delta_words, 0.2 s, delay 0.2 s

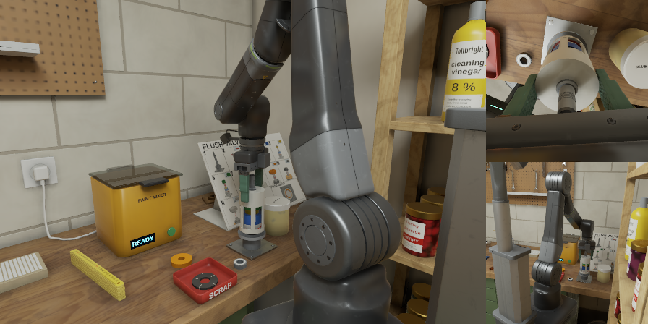R 24 257 776, 0 100 0, 49 0 87, 68. Base. Camera 417, 0 21 98, 100 0 0

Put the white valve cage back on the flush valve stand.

R down 9 away 1 close 10 B500500500
